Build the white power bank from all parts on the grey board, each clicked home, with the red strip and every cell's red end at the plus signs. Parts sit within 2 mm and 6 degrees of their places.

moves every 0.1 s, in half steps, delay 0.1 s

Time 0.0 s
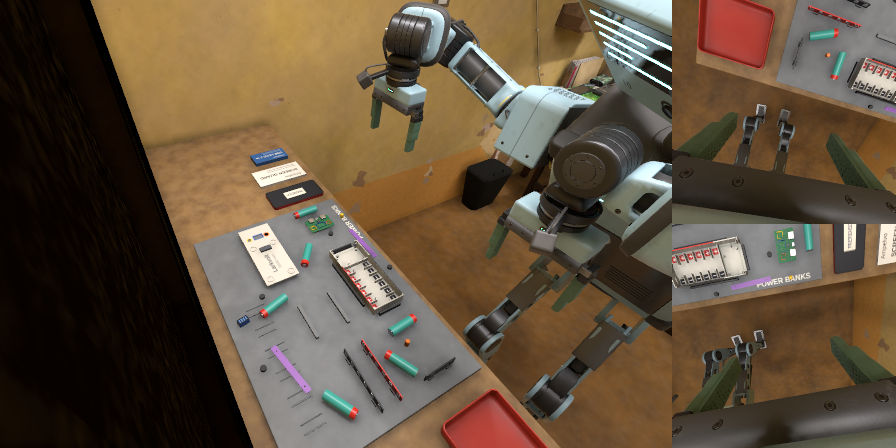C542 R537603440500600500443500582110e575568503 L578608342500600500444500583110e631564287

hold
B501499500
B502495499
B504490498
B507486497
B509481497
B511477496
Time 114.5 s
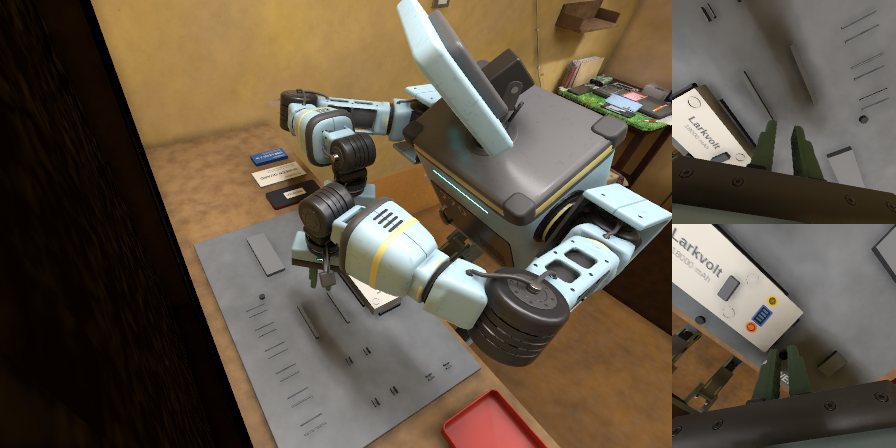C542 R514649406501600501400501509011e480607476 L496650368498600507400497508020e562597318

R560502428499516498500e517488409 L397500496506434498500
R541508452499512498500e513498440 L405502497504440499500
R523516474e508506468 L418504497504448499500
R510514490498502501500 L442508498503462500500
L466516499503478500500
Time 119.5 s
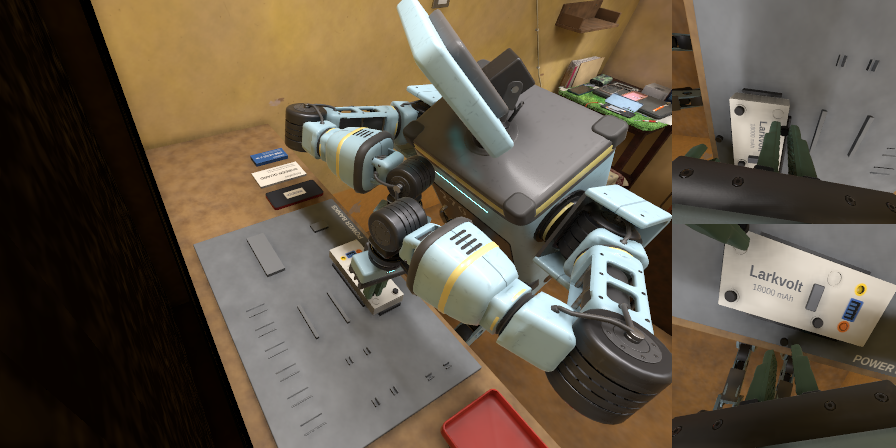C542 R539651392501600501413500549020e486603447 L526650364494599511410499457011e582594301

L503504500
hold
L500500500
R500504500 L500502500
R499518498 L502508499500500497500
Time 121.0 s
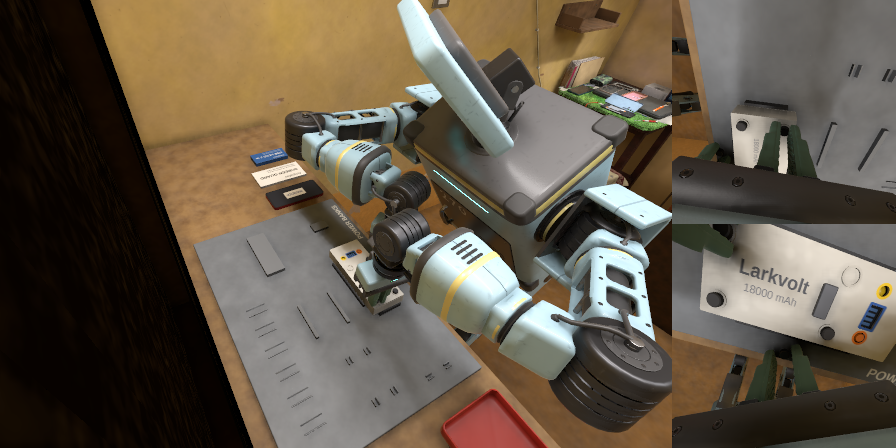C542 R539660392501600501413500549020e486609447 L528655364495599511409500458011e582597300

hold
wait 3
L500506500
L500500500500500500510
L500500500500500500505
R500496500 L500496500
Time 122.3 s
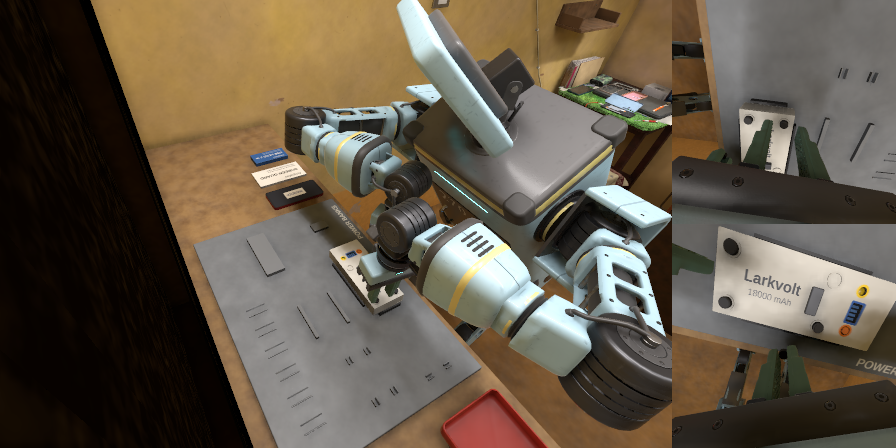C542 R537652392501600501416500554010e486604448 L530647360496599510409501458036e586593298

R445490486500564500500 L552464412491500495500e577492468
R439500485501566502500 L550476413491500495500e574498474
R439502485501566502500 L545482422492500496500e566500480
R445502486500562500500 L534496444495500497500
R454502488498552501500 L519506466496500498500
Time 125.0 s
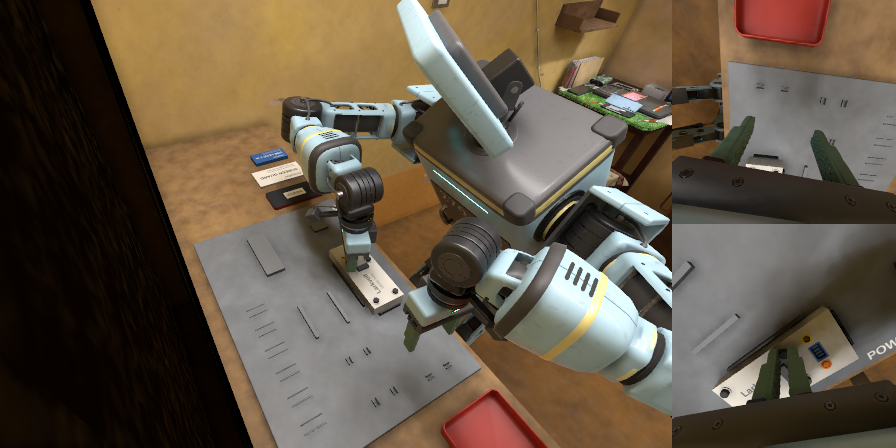C542 R515654386502600500489500599016e483604456 L546638333501600501409501458070e609592290

hold
R500496500
R498476504
R493452511500500500540
R478440536500500500540
R462438564500500500540
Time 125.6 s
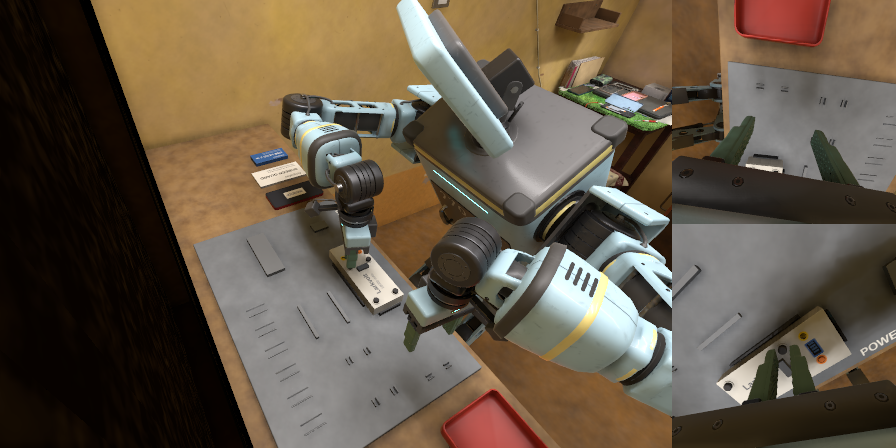C542 R514649387502600500489500599020e483601457 L546638333501600501409501458070e609592290

R450450584502500499536
R446464592e494486600
R442478596
R443488598501500502500
R446496592
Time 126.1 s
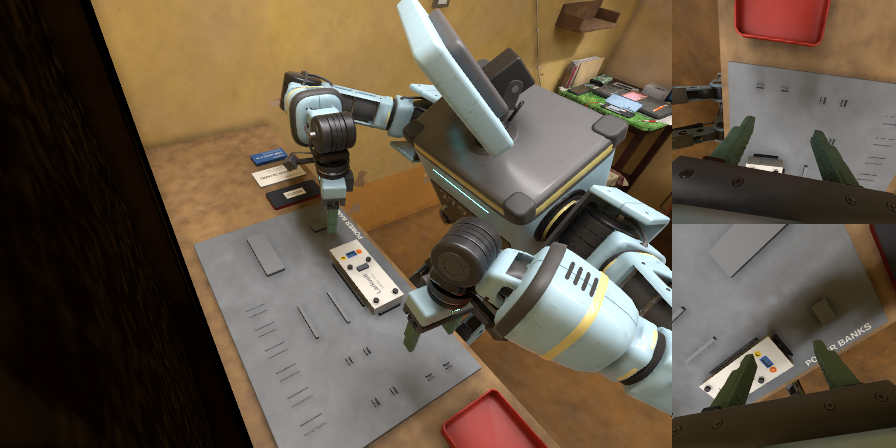C542 R501637409502600500489500599070e481597482 L546638333500600501409501458070e609592290

R452498580
R466504556
R479510535
R490508516
hold
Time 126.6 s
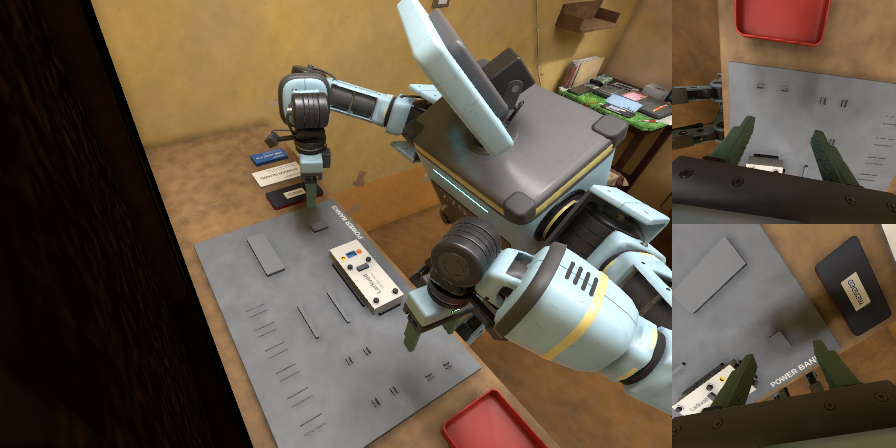C542 R490637428502600500489500599070e484601501 L546638333501600501409501458070e609592290

hold
hold
hold
hold
hold
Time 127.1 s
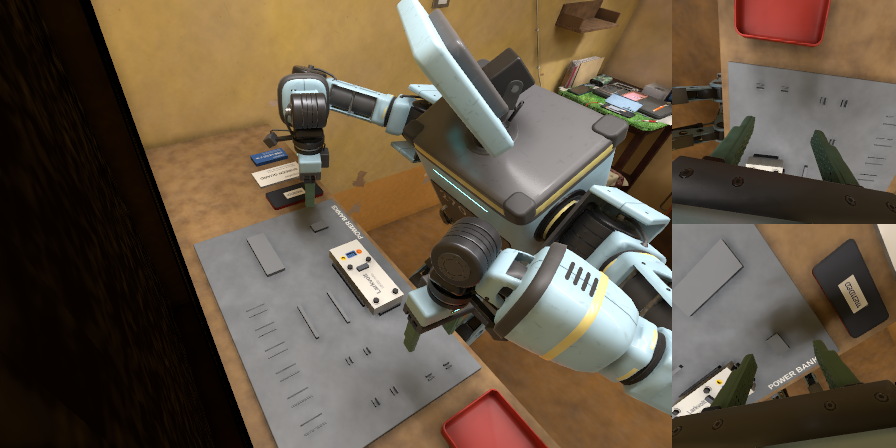C542 R490638428502600500489500599070e484601502 L546638333501600501409501458070e609592290

hold
hold
hold
hold
hold
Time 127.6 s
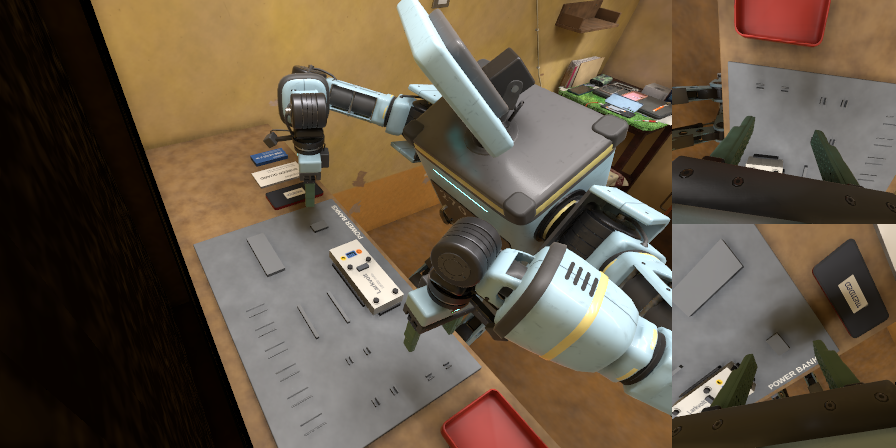C542 R490638428502600500489500599070e484601502 L546638333501600501409501458070e609592290

done
